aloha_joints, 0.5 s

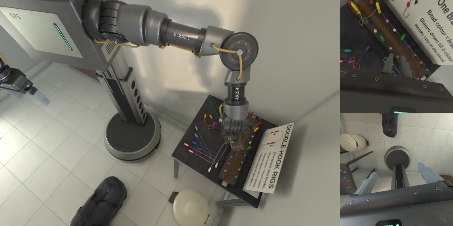R joints 114 4 -92 136 -72 17 -135, 313 -47 1188, 0 0 -100, 0 -100 0, 110. L joints -40 90 -15 83 -42 -18 16, 182 789 899, -13 40 -91, 94 33 1, 18. Torso joints 889. Base. Camera 524 557 1689, -47 -15 -87, -25 97 -3
[-0.696, 1.575, -0.265, 1.450, -0.725, -0.321, 0.287, 0.16, 1.998, 0.070, -1.600, 2.377, -1.257, 0.292, -2.364, 1.00, 0.889, 0.000, 0.000, 0.000]

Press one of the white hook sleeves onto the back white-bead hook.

[-0.626, 1.578, -0.220, 1.380, -0.798, 0.021, 0.479, 0.16, 1.998, 0.070, -1.600, 2.377, -1.256, 0.292, -2.364, 1.00, 0.889, 0.000, 0.000, 0.000]
